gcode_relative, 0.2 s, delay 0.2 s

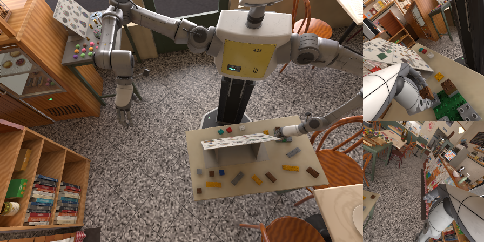R 503 -438 557, 0 0 -100, 100 0 0, 104, tips 9 -10 133, 25 112 135, 6 113 135, -11 113 131. L 240 333 75, 0 0 -100, -24 97 0, 26, tips 15 -30 134, 26 -71 135, 6 -71 135, -11 -46 60. Base. Camera 834 -46 1268, -42 -21 -88, -26 96 -11

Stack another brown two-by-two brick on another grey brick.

T2 G91 G1 X0.3 Y-0.1 Z0.0 A0.0 B0.0 C0.0 S10.6
